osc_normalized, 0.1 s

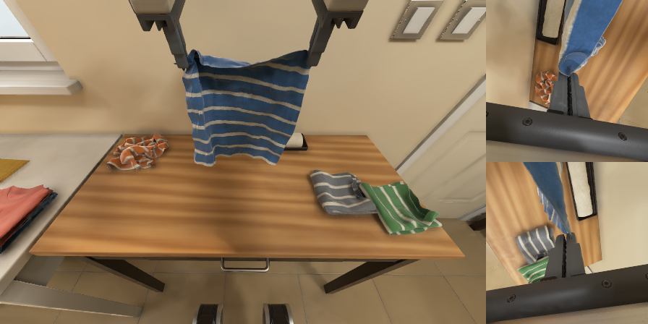R 495 -135 1164, 30 -2 -95, 95 -1 30, 2. L 497 118 1160, 29 0 -96, -96 0 -29, 2. Base. Head 0 46. Camera 121 0 1259, 70 0 -72, 0 -100 0

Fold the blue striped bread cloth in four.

[0.000, 0.000, 0.000, 0.000, 0.000, 0.000, 0.96, 0.000, 0.000, 0.000, 0.000, 0.000, 0.000, 0.97, 0.000, 0.000, 0.000, 0.000, 0.000]
